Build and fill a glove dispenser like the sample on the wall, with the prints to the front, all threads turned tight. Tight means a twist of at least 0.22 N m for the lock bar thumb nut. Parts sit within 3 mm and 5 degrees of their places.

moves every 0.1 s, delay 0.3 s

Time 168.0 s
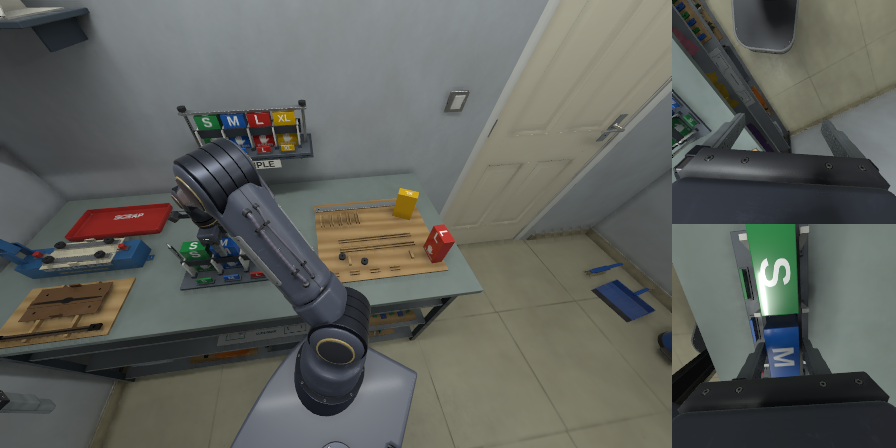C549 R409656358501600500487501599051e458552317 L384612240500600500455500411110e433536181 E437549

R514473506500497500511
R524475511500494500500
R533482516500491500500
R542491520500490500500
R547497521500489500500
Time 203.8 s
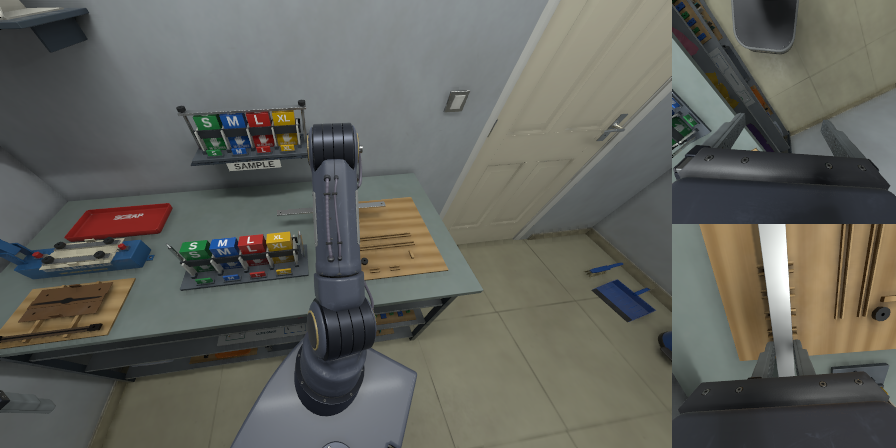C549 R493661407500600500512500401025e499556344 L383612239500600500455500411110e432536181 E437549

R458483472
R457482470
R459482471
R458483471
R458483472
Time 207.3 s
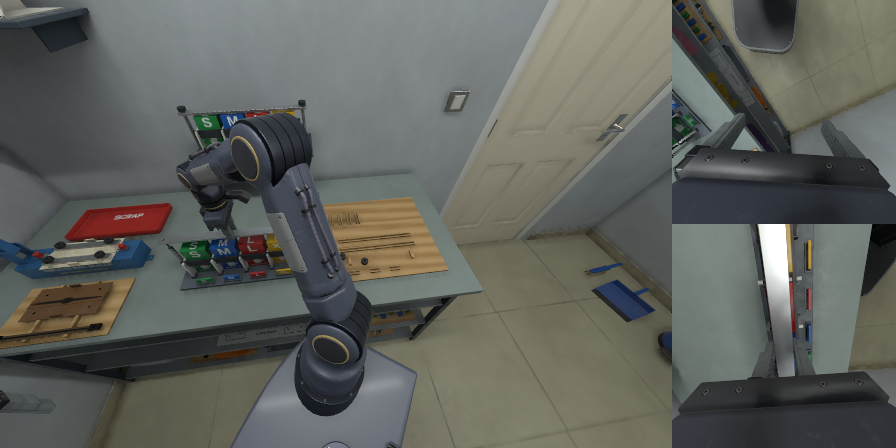C549 R420641360500600500513500401025e478545323 L384612240500600500455500411110e433536181 E437549

R501506499
R501507499
R501507499
hold
hold
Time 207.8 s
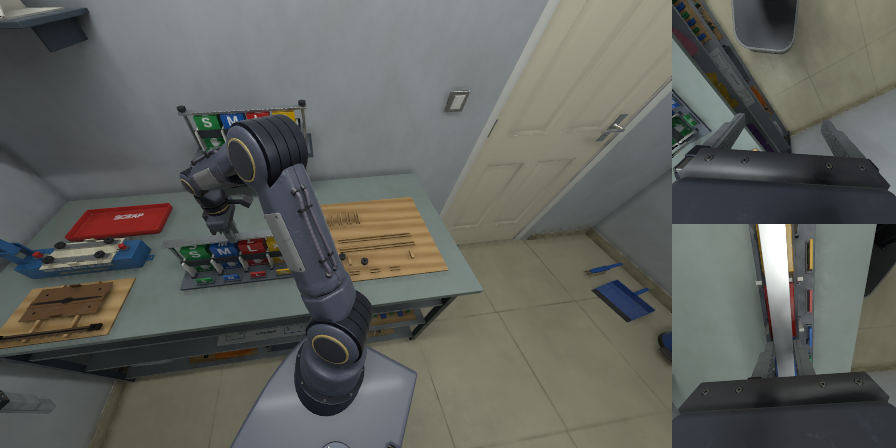C549 R420645360500600500513500401025e476546324 L384612240500600500455500411110e433536181 E437549

hold
hold
R501501499
R501503499500500500511
R501502499
hold
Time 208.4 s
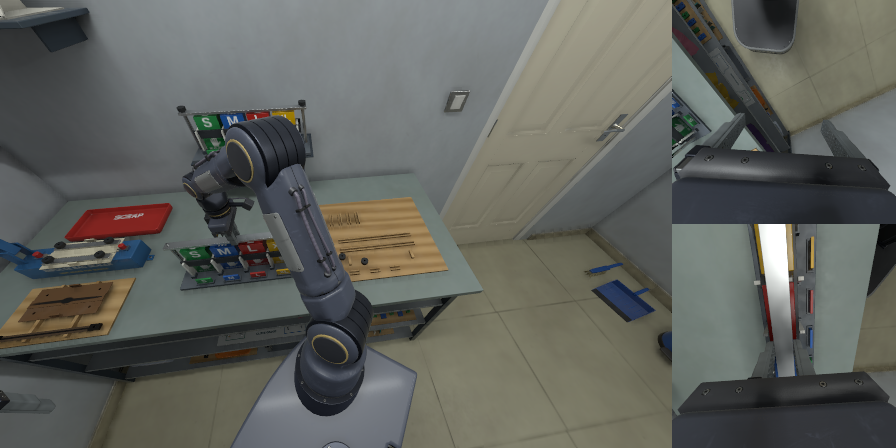C549 R420647359500600500514500401025e476546324 L384612240500600500455500411110e433536181 E437549

R501500499
hold
hold
R501498500
R501492500
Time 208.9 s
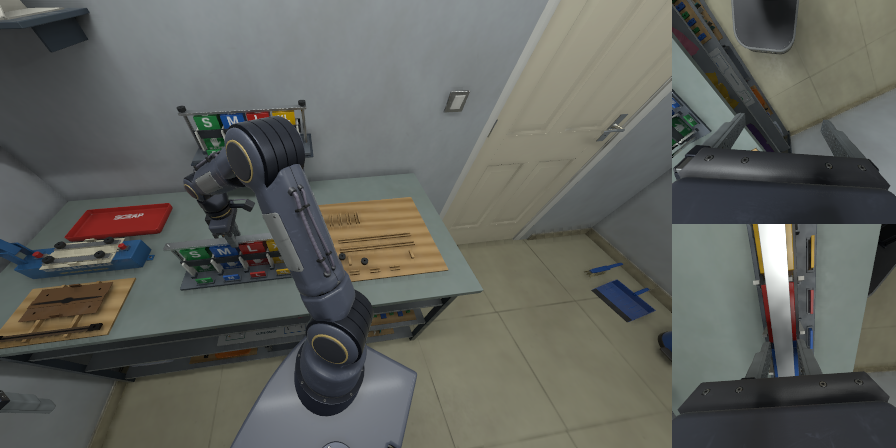C549 R420648359500600500514500401036e475546324 L384612240500600500455500411110e433536181 E437549

R503485501500500500506
R508482506500498500500
R516483513500497500500
R525489521500495500500
R533494527500493500500
R539499529500492500500
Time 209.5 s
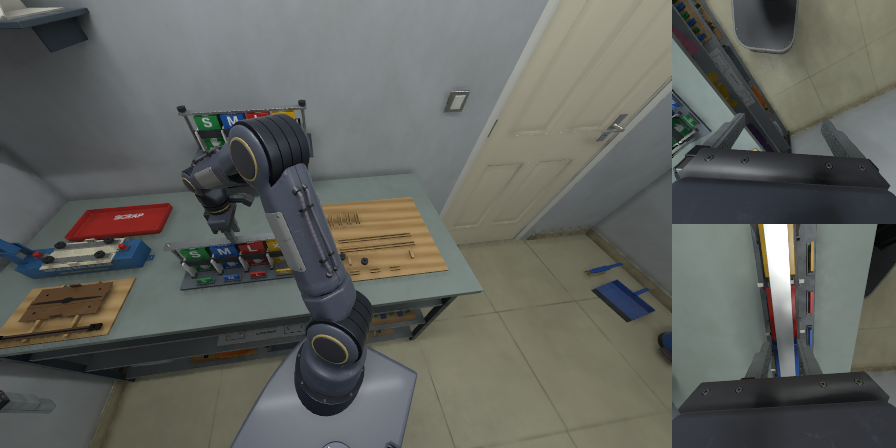C549 R422642362501600500515500401042e480545324 L384612240500600500455500411110e433536181 E437549

R544504529500491500500
R546508527500491500500
R546511523500491500500
R546513519501491500500
R547515515501490500500
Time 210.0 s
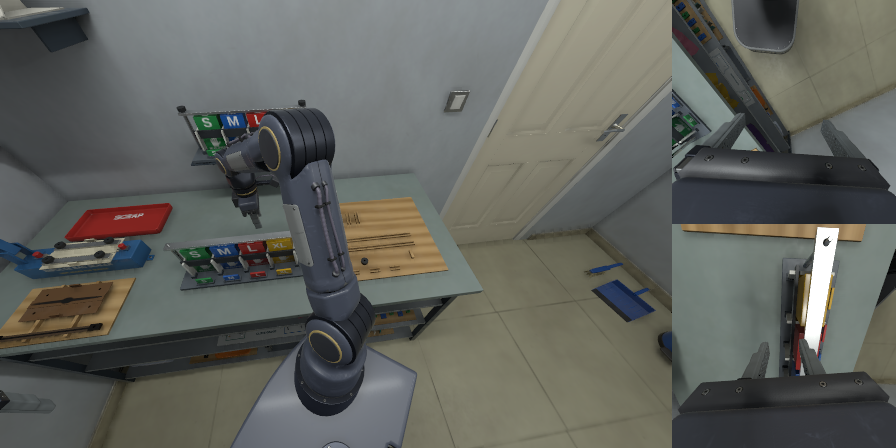C549 R442641377500600500529499404042e490544328 L384612240500600500455500411110e433536181 E437549

R548516510500490500500
R550517506500490500500
R550516501500490500500
R550515497500490500500
R550516492501490500500
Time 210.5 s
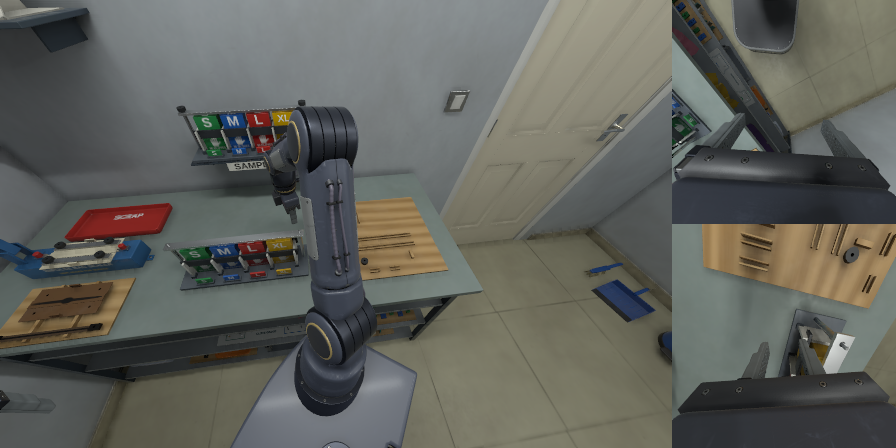C549 R468650385500600499546499411042e499544330 L384612240500600500455500411110e432536181 E437549

R548516487501490500500
R548515482500490500500
R546514479500490500500
R544514476500490500500
R543514473500491500500
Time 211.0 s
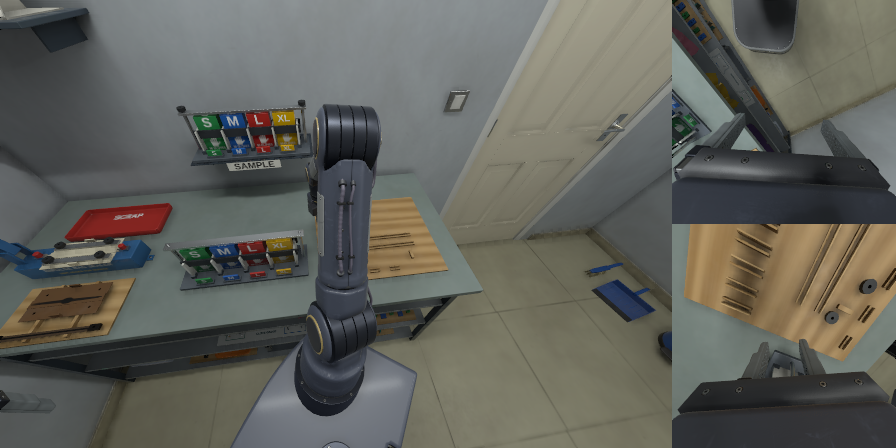C549 R495659382500600500562500422042e508543329 L383612240500600500455500411110e432536181 E437549

R542514470500492499500
R538513470500492499500
R531513473500493500500
R525512478500495500500
R515509487500497500500
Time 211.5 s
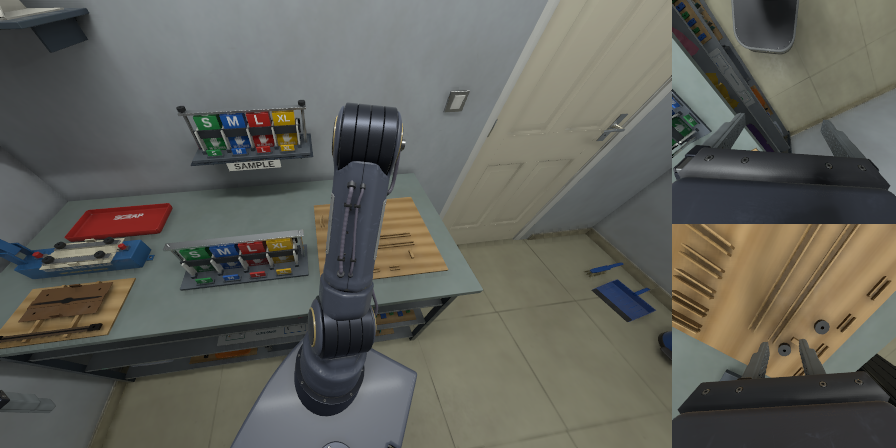C549 R518667368500600500574500433042e514542326 L383612240500600500455500411110e432536181 E437549

R508507493
hold
R501500498
R500499499
hold
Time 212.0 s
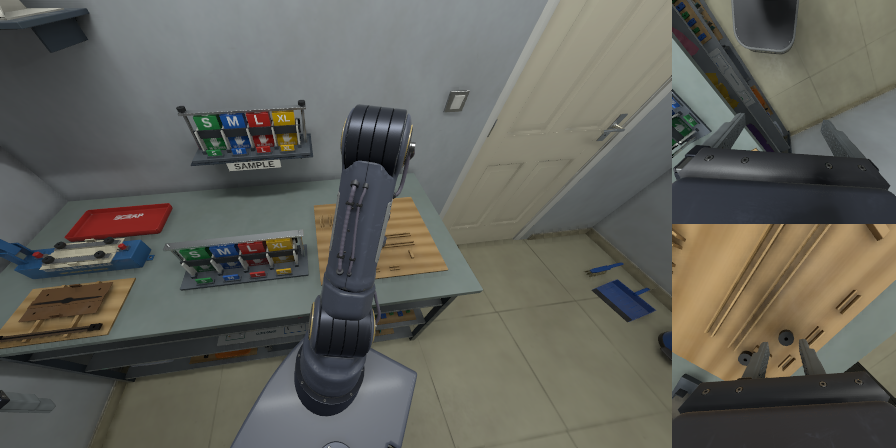C549 R527673360500600500579500438042e516544327 L383612240500600500455500411110e432536181 E437549

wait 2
R500500499500501500494
R500502499500503500500
R501505499500507500500
R501507499500510500500
R501509499500511500500
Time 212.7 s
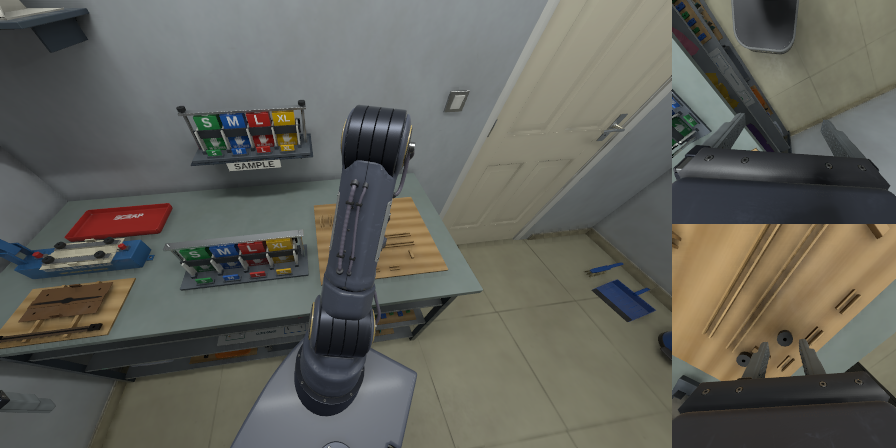C549 R527673360500600500577500437042e516544328 L383612240500600500455500411110e432536181 E437549

R501510499500511500500
R501512499500510500500
R501511499500507500494
R501509499
R500506499501501500494
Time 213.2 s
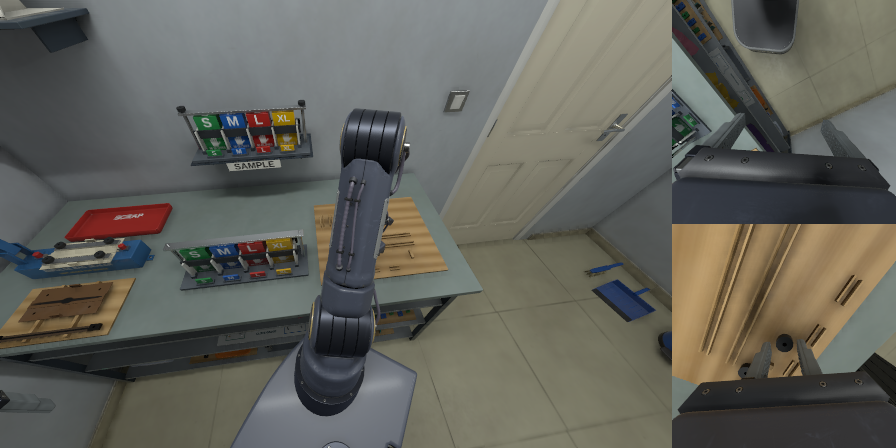C549 R527679360500600500564500423036e516547333 L383612240500600500455500411110e432536181 E437549

R500503499
R500502499500500500494
hold
R500502499500500500494
R500501498
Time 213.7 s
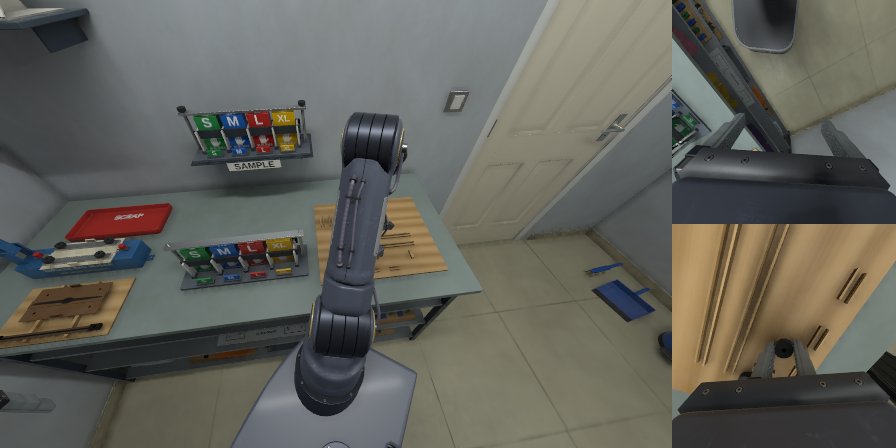C549 R528681360500600500561500421026e516549336 L383612240500600500455500411110e432536181 E437549

R499496499
R496490499500499500500
R489480499500497500500
R482472500500496500500
R472467501500494500500
R464465501500492500500
R460466501500491500500
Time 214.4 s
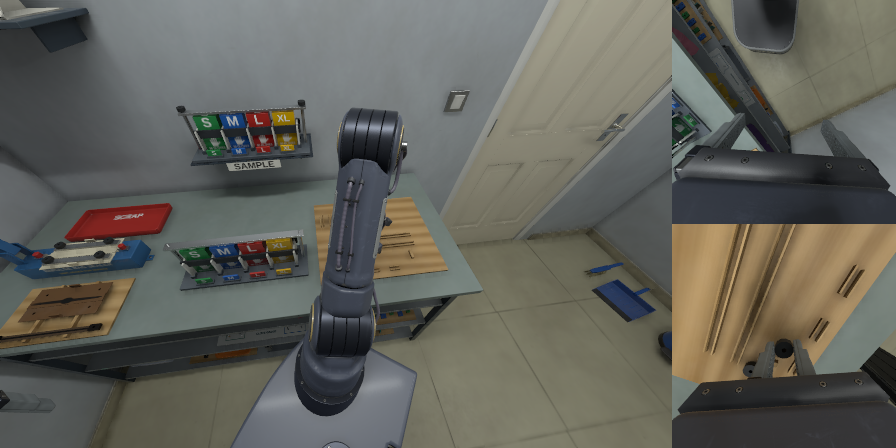C549 R523674360500600500564500423026e514544328 L383612240500600500455500411110e432536181 E437549

R459467502499491500500
R458466502499490501500
R459467502500490501500
R459467502500491500500
R458466502500491500500
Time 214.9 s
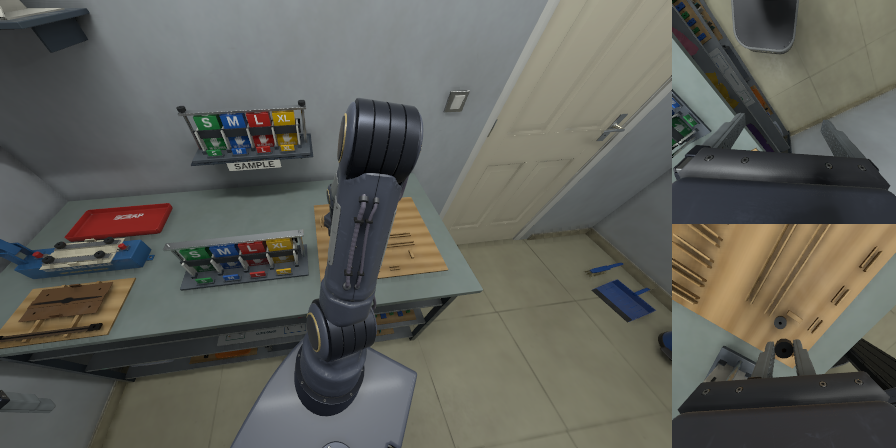C549 R501655362500600500576500435026e515537313 L383612240500600500455500411110e432536181 E437549

R458470502500491501500
R459475502500491501500
R464484501500492500500
R471491500500493500500
R482498500500496501500
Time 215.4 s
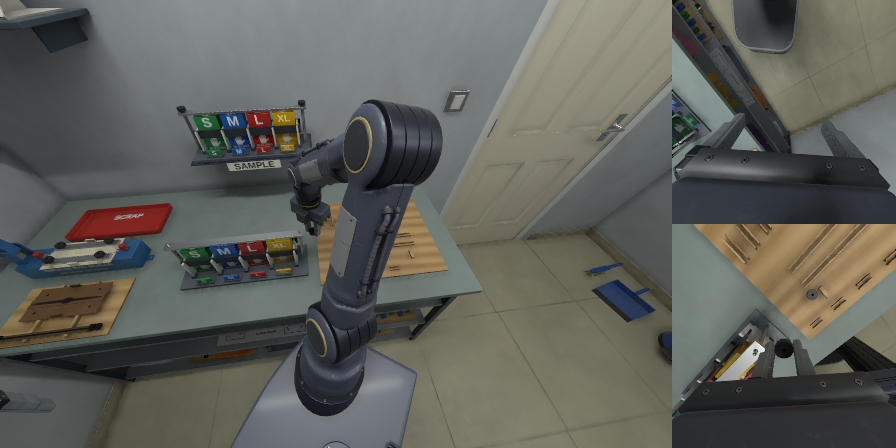C549 R478639363500600500586500449026e516536311 L383612240500600500455500411110e432536181 E437549

R491501500500498501500
hold
R500500500
hold
hold
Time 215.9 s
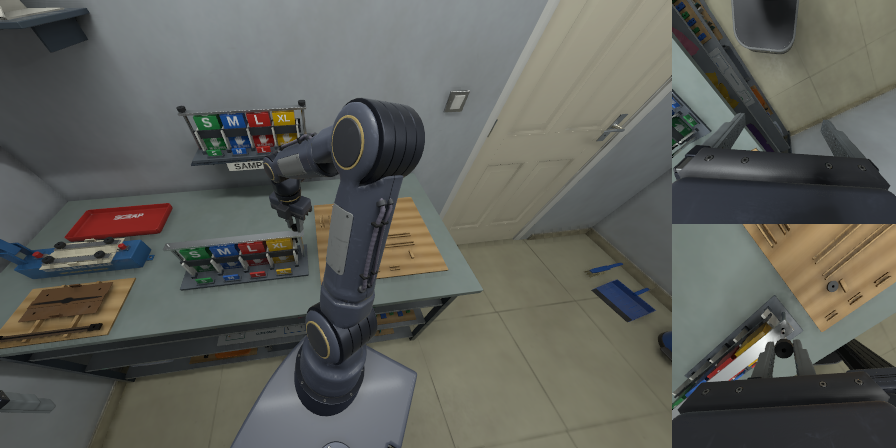C549 R469637364500600500589500455026e514537314 L383612240500600500455500411110e432536181 E437549

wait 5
R502500501
R504500504
R505501505
R504503505
R502505503
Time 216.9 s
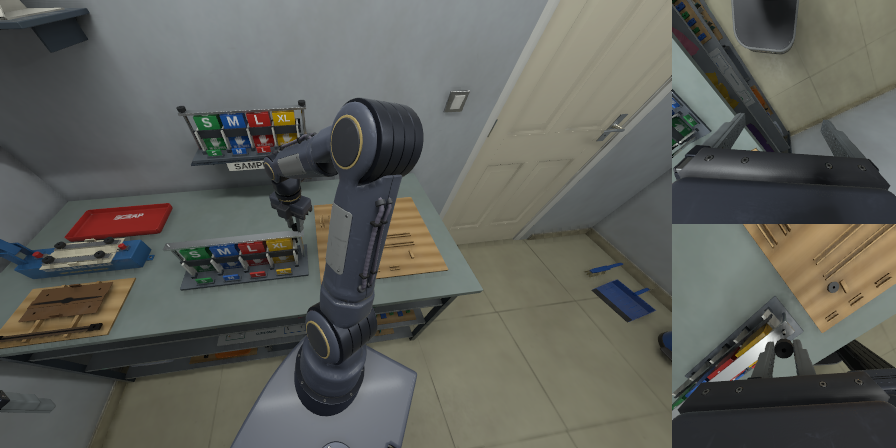C549 R470637365500600500589500455026e513537315 L383612240500600500455500411110e432536181 E437549

R501507500
R501506499
R501505499
R501504499
R501503499
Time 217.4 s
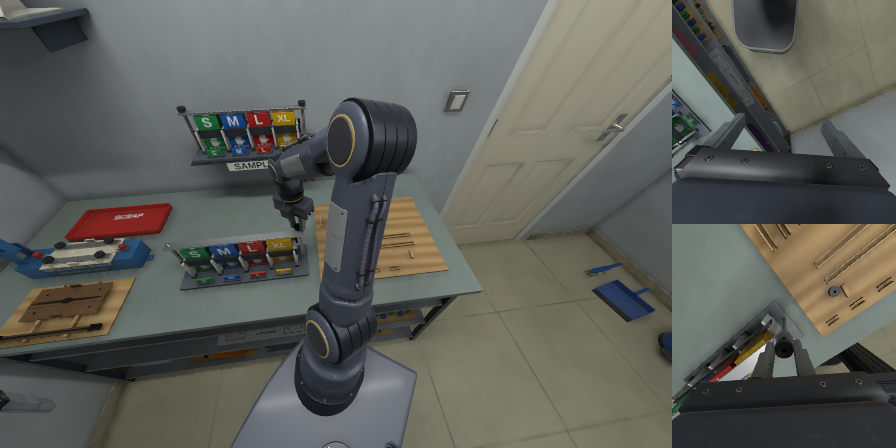C549 R471640366500600500589500455026e512538316 L383612240500600500455500411110e432536181 E437549

R501503499
R501503499
hold
hold
hold
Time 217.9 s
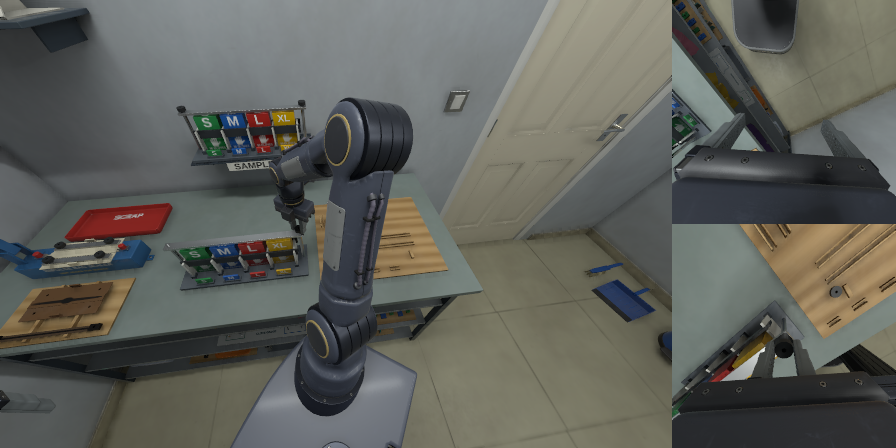C549 R471643366500600500589500455026e511538317 L383612240500600500455500411110e432536181 E437549

R500501499500522500500
R500504499500545500500
R500503499500553500500
R501502499500554500500
R500502499500555500500
R500502499500554500500
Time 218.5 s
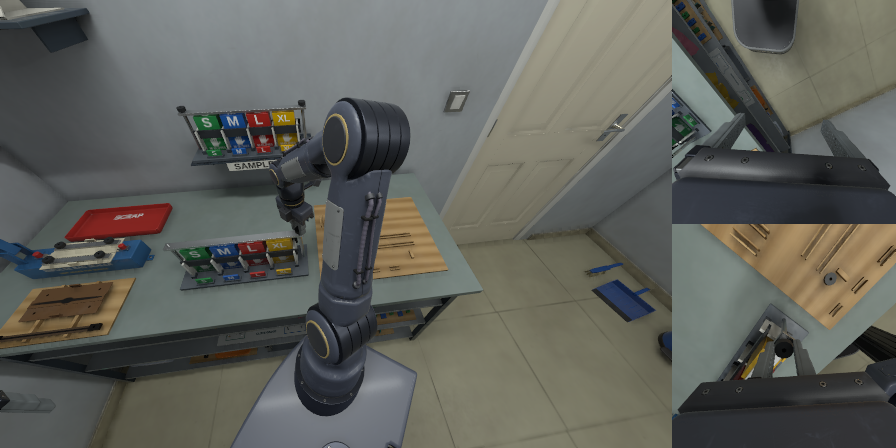C549 R471644366500600500562500422026e510538318 L383612240500600500455500411110e432536181 E437549

R500502499500554500500
R500502499500554500500
R500501499500554500500
R500501500500554500500
R501501500500555500500
